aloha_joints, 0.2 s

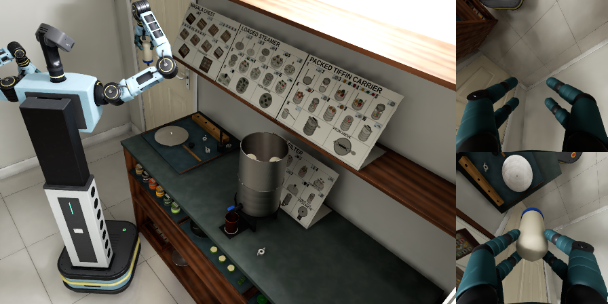R joints 139 66 -88 98 -70 116 119, 408 -322 568, 31 5 -95, -16 99 -1, 34, tips 19 -24 131, 19 26 131, -19 22 130, -19 -21 130. L joints 109 91 -90 137 -89 91 136, 384 315 330, 29 0 -96, -1 100 0, 43, tips 19 29 131, 19 -30 131, -19 -29 130, -19 29 131. Torso joints 812. Base. Camera -1392 -764 1317, 78 -1 -62, 3 -100 5
[1.900, 1.585, -1.567, 2.387, -1.548, 1.593, 2.378, 0.38, 0.019, 0.029, 0.131, 0.019, -0.030, 0.131, -0.019, -0.029, 0.130, -0.019, 0.029, 0.131, 2.428, 1.150, -1.536, 1.709, -1.216, 2.018, 2.072, 0.30, 0.019, -0.024, 0.131, 0.019, 0.026, 0.131, -0.019, 0.022, 0.130, -0.019, -0.021, 0.130, 0.812, 0.000, 0.000, 0.000]

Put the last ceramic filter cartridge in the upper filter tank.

[1.909, 1.589, -1.559, 2.411, -1.541, 1.604, 2.397, 0.39, 0.019, 0.029, 0.131, 0.019, -0.029, 0.131, -0.019, -0.029, 0.131, -0.019, 0.030, 0.131, 2.438, 1.171, -1.528, 1.722, -1.210, 2.029, 2.069, 0.17, 0.019, -0.008, 0.126, 0.020, -0.001, 0.120, -0.018, 0.000, 0.122, -0.018, 0.000, 0.122, 0.812, -0.024, -0.016, -0.062]
